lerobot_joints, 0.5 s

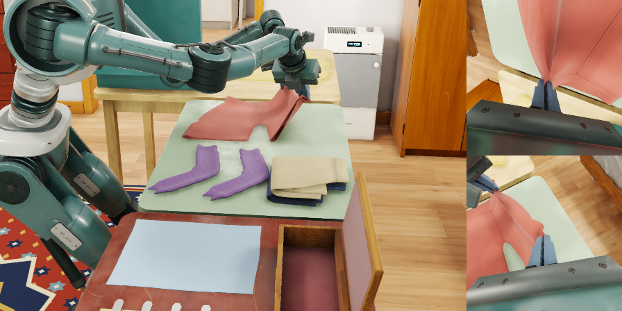R joints 77 7 -83 63 -104 54 -10, 602 91 863, 32 48 -82, 90 -43 9, 3. L joints 38 6 -3 81 -10 -105 81, 577 310 818, 23 28 -93, -97 12 -20, 4. Torso joints 339. Base. Camera 360 -1423 1414, 3 90 -43, 100 -4 0
{"right_j1.pos": 76.6, "right_j2.pos": 6.8, "right_j3.pos": -82.9, "right_j4.pos": 63.5, "right_j5.pos": -104.1, "right_j6.pos": 53.9, "right_j7.pos": -9.9, "right_grip.pos": 3, "left_j1.pos": 38.3, "left_j2.pos": 6.0, "left_j3.pos": -2.9, "left_j4.pos": 80.8, "left_j5.pos": -9.6, "left_j6.pos": -105.0, "left_j7.pos": 80.6, "left_grip.pos": 3, "t1.pos": 339.0, "forward.pos": 0.0, "left.pos": 0.0, "turn_left.pos": 0.0}

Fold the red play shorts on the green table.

{"right_j1.pos": 79.9, "right_j2.pos": 10.9, "right_j3.pos": -83.7, "right_j4.pos": 78.8, "right_j5.pos": -105.1, "right_j6.pos": 59.4, "right_j7.pos": -5.5, "right_grip.pos": 2, "left_j1.pos": 30.9, "left_j2.pos": 7.0, "left_j3.pos": -0.9, "left_j4.pos": 96.6, "left_j5.pos": -8.5, "left_j6.pos": -107.2, "left_j7.pos": 79.6, "left_grip.pos": 2, "t1.pos": 339.1, "forward.pos": 0.0, "left.pos": 0.0, "turn_left.pos": 0.0}
